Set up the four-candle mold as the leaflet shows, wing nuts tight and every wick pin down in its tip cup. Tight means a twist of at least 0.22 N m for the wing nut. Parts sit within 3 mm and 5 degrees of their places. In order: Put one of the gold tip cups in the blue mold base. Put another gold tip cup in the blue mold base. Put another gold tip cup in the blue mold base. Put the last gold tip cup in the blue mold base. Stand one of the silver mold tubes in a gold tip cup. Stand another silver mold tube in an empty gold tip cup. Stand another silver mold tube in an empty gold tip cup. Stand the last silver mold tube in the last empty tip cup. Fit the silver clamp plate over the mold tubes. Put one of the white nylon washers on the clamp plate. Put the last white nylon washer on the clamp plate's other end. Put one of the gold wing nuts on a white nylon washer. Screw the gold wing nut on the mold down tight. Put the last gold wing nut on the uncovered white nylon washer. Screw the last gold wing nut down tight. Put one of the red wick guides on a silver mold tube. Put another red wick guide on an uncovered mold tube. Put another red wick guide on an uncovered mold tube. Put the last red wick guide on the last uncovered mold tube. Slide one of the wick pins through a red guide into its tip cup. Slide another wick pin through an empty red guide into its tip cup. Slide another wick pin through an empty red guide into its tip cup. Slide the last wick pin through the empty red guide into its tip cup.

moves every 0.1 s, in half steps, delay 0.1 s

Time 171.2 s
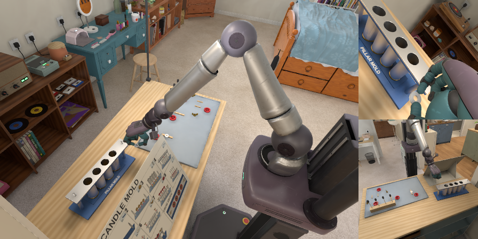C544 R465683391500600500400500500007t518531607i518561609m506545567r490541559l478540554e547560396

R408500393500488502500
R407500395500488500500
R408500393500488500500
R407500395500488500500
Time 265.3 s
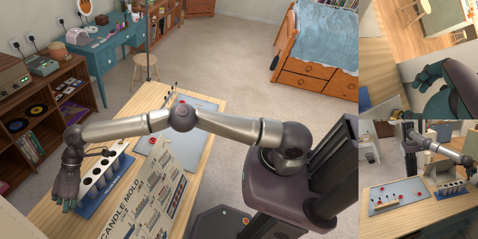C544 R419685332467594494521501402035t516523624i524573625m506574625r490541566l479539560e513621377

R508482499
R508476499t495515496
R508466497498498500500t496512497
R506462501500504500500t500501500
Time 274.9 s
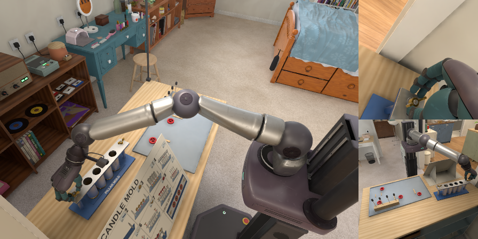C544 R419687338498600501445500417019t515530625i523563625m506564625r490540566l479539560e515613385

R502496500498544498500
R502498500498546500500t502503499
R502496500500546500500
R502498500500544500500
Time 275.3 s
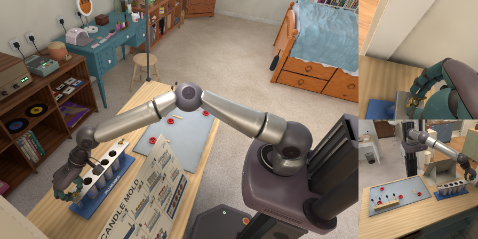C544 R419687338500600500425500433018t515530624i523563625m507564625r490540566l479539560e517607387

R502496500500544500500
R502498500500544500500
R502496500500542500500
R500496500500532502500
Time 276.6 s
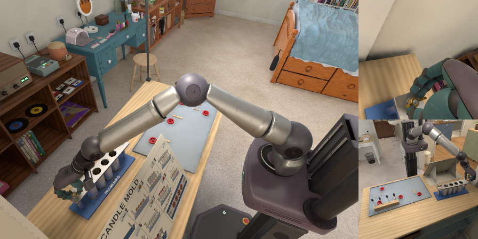C544 R419687338500600500405500470018t515530624i523563625m507563626r490540566l479539560e517592375

R502498500500540500500
R502498500500540500500
R500496500500542500500t502503500
R500496502500542500500
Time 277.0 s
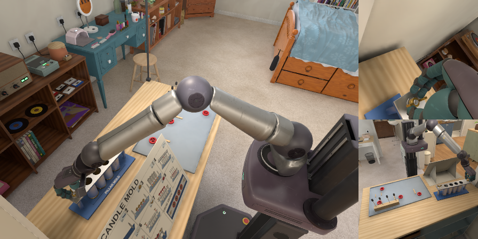C544 R418687338500600500400500495018t515530624i523563625m507564625r490540566l479539560e518585360

R500496502500534500500
R500496500502522502500
hold
Rt502503499
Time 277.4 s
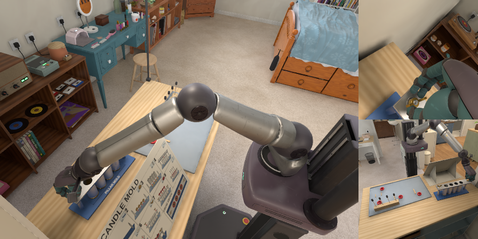C544 R418687338500600500400500509018t515530625i523563625m507564625r490540566l479539560e518585353

R502498502500502500500
hold
Rt502497499i500506500m500506500
Rt502491499i500510500m500510500
Rt502490499
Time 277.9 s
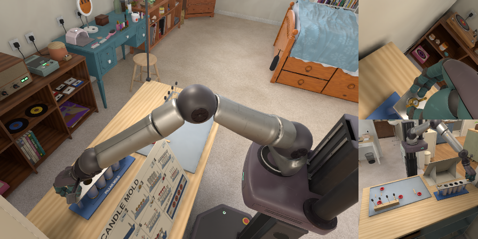C544 R418686338500600500401500510026t516527624i523568625m507569625r490540566l479539560e518584351

Rt502491500
Rt499497501
hold
hold
R500498502t499501500
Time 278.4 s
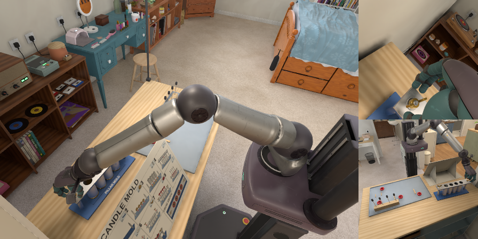C544 R418687338500600500401500510038t516520625i523573625m507573625r490540566l479539560e518584351

R496496503
R492496503
R492496503
R492498503
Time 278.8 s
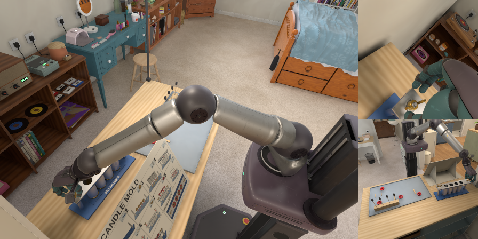C544 R417686338500600500401500511038t515520624i523573625m507573625r490540566l479539560e518586352

R492498503500498500500
R492498499502490500500
R493498495504480499500
R494498491506472501500
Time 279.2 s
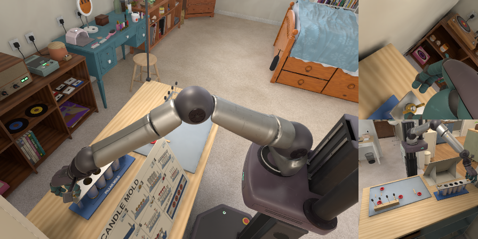C544 R415686338501600501400501506040t514519624i523573625m507573625r490540566l479539560e517587354

R496496490506470501500
R498498488506470501500t501503500
R500498488506470501500t502505500
R500498488507470503500
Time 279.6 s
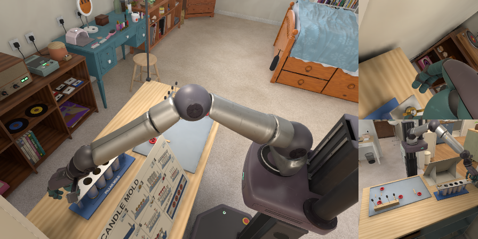C544 R415686337500600505400501491042t513517625i523573625m507573625r490540566l479539560e516589358

R502498488505470503500t503507499
R502498488505470503500
R502498488504468501500t503508499
R502498488507468503500
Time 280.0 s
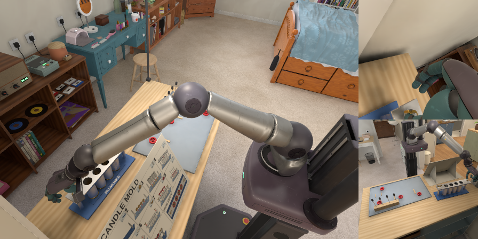C544 R414686335498600508404500473041t514517624i523573625m507573625r490540566l479539560e516591362

R502498488507468503500t503508499
R502498488505470503500t503509499
R502496489505470503500
R502496489505470503500
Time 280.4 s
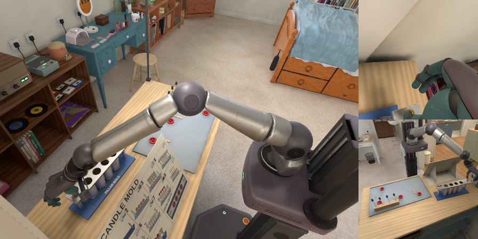C544 R414686333495599511410500456039t516519624i523573625m507573625r490540566l479539560e515594367

R504498489505470503500t500508499
R505498491505468505500
R505498491505468505500t499508499
R505498491505468505500t498507499
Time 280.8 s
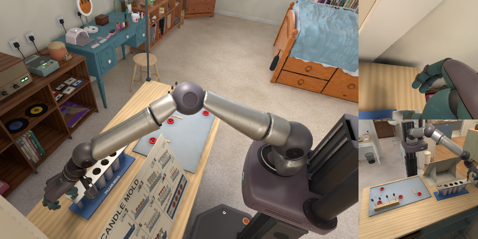C544 R415686331490599513419500441037t517521624i523573625m507573625r490540566l479539560e515597372

R505498493505470505500
R505496493505470505500e498532527
R505498493505470505500t497505499
R505498495503468506500
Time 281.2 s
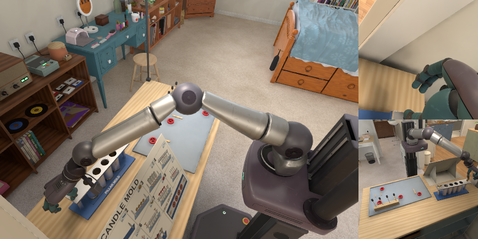C544 R415686330486598514430500428036t517522624i523573625m507573625r490540566l479539560e515601376

R505498495503468506500t496504499
R508498497503468506500
R508498497503468506500t496502499
R508498497503470506500
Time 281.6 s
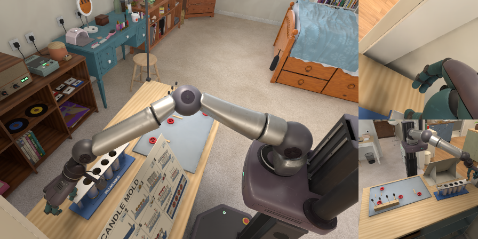C544 R415686329480597513445500417035t516523624i523573625m507573625r490540566l479539560e515605380

R506498497503470506500t496501500
R506498499503468506500
R508498499503468506500t495501500
R508498499503468508500
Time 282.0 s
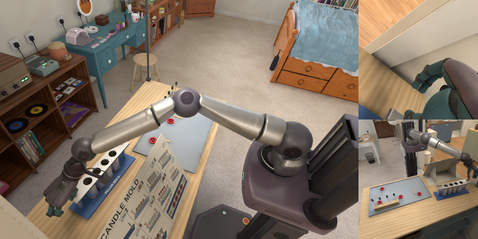C544 R416686328475596511460500408036t516522624i523573625m507573625r490540566l479539560e515610382

R508498499501468508500t495501499
R506498501501468508500
R507498503501468506500t495500499
R507498503501470506500t495499500
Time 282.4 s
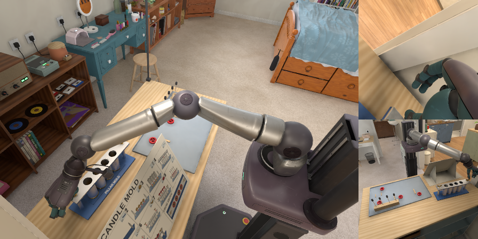C544 R417686327469595507477500403036t516522624i523573625m507573625r490540566l479539560e515613384

R507498503501470508500
R507498503501468508500
R507500505501468508500t495498500
R507500505499468506500t494498500
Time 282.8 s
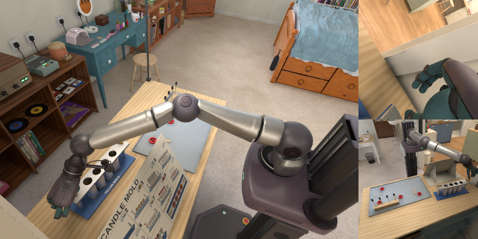C544 R418686327465594502494500400036t516523624i523573625m507573625r490540566l479539560e515617384

R507500507499468506500t494497500
R507500507499468506500
R507500507499470506500t496496500
R507498505499478504500t497495500
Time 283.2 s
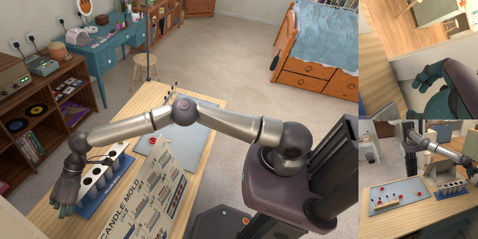C544 R418686328462592495512500401035t513523624i523573625m507573625r490540566l479539560e514620383

Rt497494500
R503498504t497493501
Rt497493501
Rt497493501
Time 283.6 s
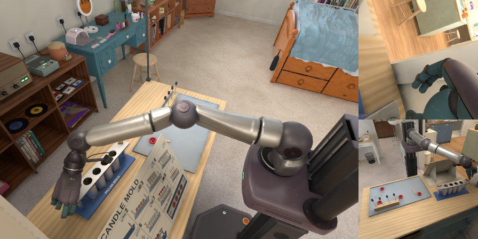C544 R419686328461592492519499402036t514522624i523573625m507573625r490540566l479539560e514622381

hold
R501490504t500504500i500495500m500490500
R501474504t501505500
R502466516t501505500i500495500m500495500
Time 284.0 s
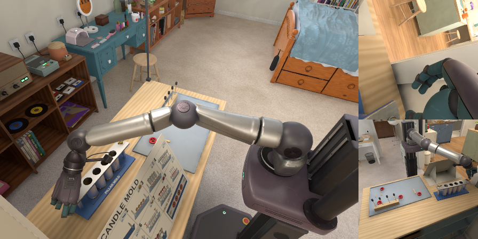C544 R418686328461592492519499402031t514524624i523571626m507569625r490540566l479539560e514622381

R509470533t501504500i500495500m500497500
R514484552t500501500i500499500m500499500
R514496563t501508498i500496499m499495499r500500499l500500499
R513510555t500502500i500497500m500499500r500500501l500499500
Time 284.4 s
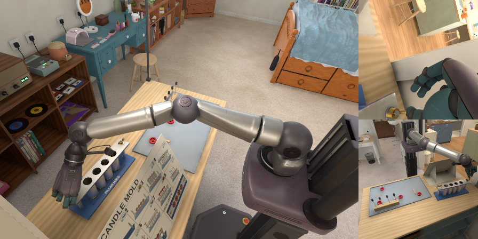C544 R419682334461592492519499402022t515528624i523566625m507564625r490540566l479539560e515619385

R510522535t501507498i500496499m500497499r500500499l500500499
R506528515t500498501i500499501m500502501r500500501l500500501
R503524506
R502516502502508498500i500501500
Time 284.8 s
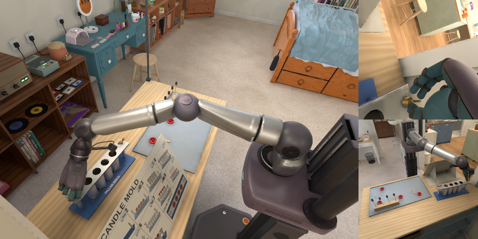C544 R420685339461592492519499402015t515532624i523563625m506562625r490540566l478539559e516620389

R502508498503522491500e502500502
R502500498502534486500e501492504
R501496496501540480500
R500494498501544478500
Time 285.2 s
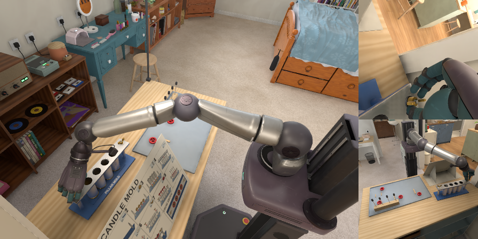C544 R420687339465594497507500400018t515530624i523564625m506564626r490540566l478539560e517621389

R499494496498544476500
R498494498498544476500
R498496498497544478500m500499499
R498496498495546479500
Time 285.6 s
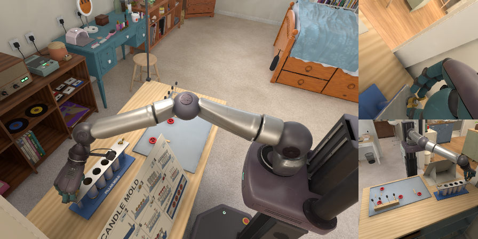C544 R420687338479598504482500402021t514528625i523564625m506565626r490540566l478539560e516617387

R498496500493546481500t501503499
R498496500493546483500t502504499m500498500
R498496500494544485500
R498496500492544487500t503504499
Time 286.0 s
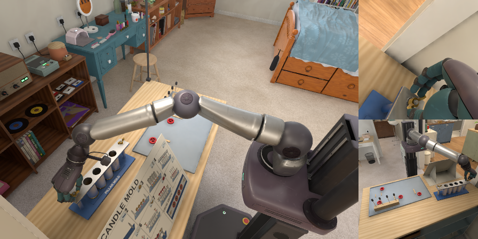C544 R420687338491600504457500410021t513528625i523564625m507565625r490540566l478539560e516615386

R498498502492546487500t504505499
R498498502492546489500m499497499
R500498502495546495500t504506499
R500498502498544498500t504506499e504464501
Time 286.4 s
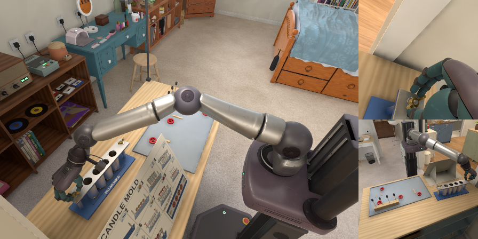C544 R419687338499600501436500424021t513528624i523564625m507565626r490540566l478539560e516611386

R502498502500544500500t505506499m499497499
R500498500500546500500t505506499m499496499
R500498500500546500500t505507499
R500498500500546500500
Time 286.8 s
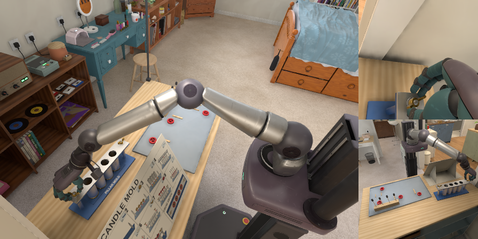C544 R419687338500600500418500442021t513528625i523564625m506565625r490540566l478539560e517603386

R502498500500546500500t506508498
R502498502500546500500m499495499
R500498502500546500500t507509498
R500498502500546500500
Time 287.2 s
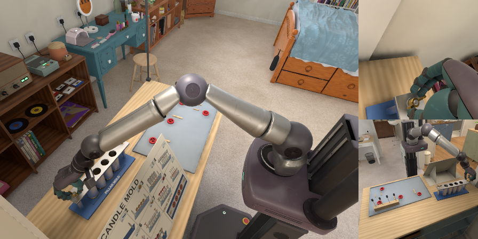C544 R419687338500600500406500465021t513528624i523564625m506565626r490540566l478539560e517594378

R500498502500546500500t508509498
R500498502500540500500t509510498m499494498
hold
Rt510510498
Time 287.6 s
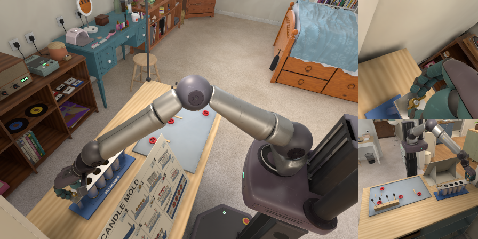C544 R419687338500600500401500487021t512528624i523564625m507565626r490540566l478539560e517587366

Rt511511498m499493498
hold
Rt512512498
R502498502500500500500t512512497m499492497
R502498502500488500500t513513497
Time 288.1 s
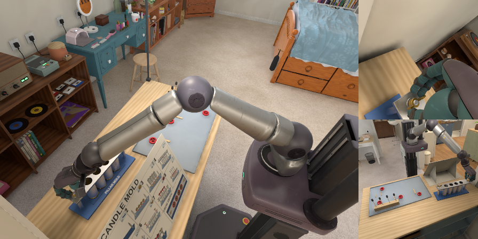C544 R419687338500600500401500490021t512528625i523564625m507565626r490540566l478539560e517586363

R504498501500476500500m498492497
R502490502500476500500m498492497
R502482502t512513496
R502470500t511513496m499491497
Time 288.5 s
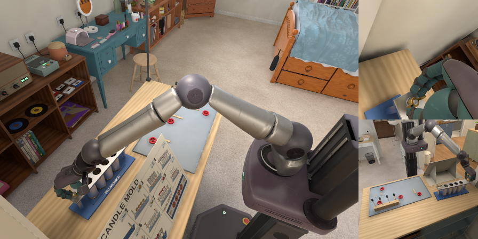C544 R419686338500600500402500479020t515529625i523564625m506565626r490540566l478539560e517588369

R502460500
R502456500
R502462500m499490496
R504482501t497500500m500498499
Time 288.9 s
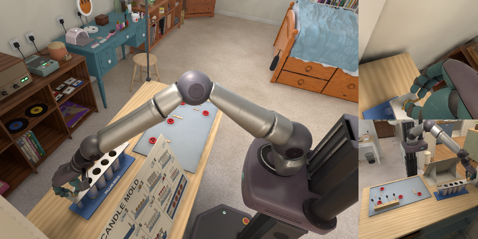C544 R418682338500600500403500477010t523537623i523564625m505560624r490540566l478539560e519586371

Rt491491503m501505502
Rt491490503m501507502
Rt494493502m501505502
hold
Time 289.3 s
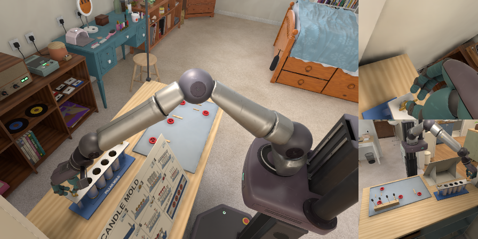C544 R419680338500600500403500477013t518534624i523564625m506561624r490540566l478539560e519585371

Rt499498500
R512492514500502500500t499488500i500511500m500512500
R526484536500506500500t500482500i500518501m500518500e518474524
R544472564500510500500t500484500
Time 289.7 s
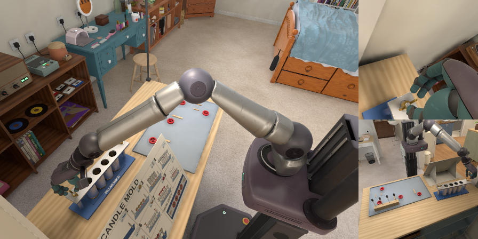C544 R419679338500600500403500477022t515528625i523566625m506565626r490540566l478539560e519584371

R560464588500514500500i500508500
R570456600500516500500
R576454608500516500500
R576456610500516500500
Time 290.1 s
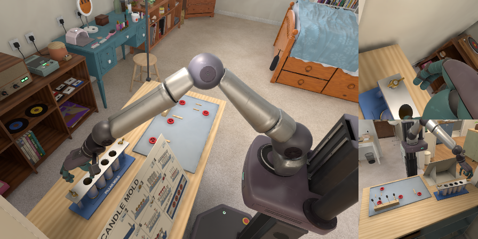C544 R427674350500600500401500484053t515513625i523581626m506581625r490540566l478539560e526574377

R578462611500518500500
R579470613500518498500
R579478615500518498500
R579488615500518498500
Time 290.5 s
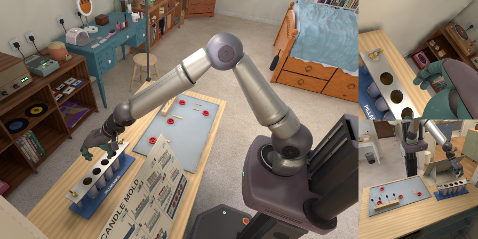C544 R439668369499600501400499494054t515512624i523581625m506581625r490540566l478539560e537563384

R579500615500518500500
R581512613500518500500
R579524613500518500500
R576536610500518500500
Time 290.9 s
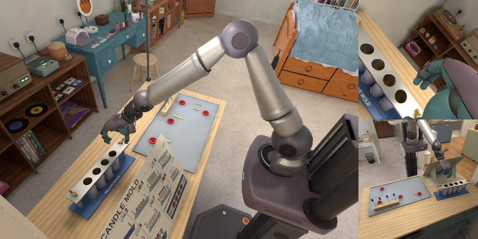C544 R452667388500600500400500504054t515512624i523581625m506581625r490540566l478539560e547557391

R576548608500516500500
R573556604500516500500
R573562604500516500500
R570566600500516500500
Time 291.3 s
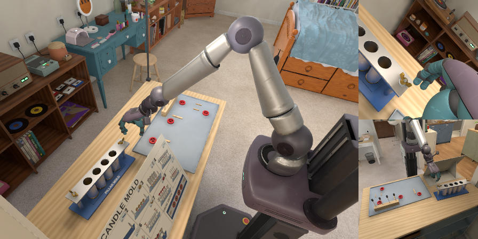C544 R464675406500600500401500514054t515512625i523581625m506581625r490540566l478539560e552558398

R568570597500516500500
R565580591500516500500
R560590584500516500500
R549594567500514500500
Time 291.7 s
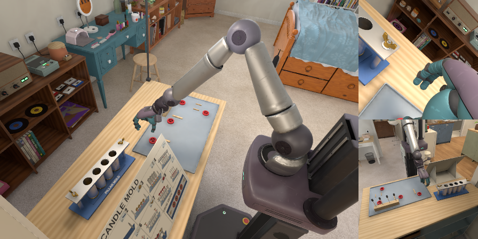C544 R475686422500600500403500523054t515512625i523581625m506581625r490540566l478539560e553563407

R533592545500512500500e454558513
R518574524502510500500e453546499
R507544509e465528493
Re483512495
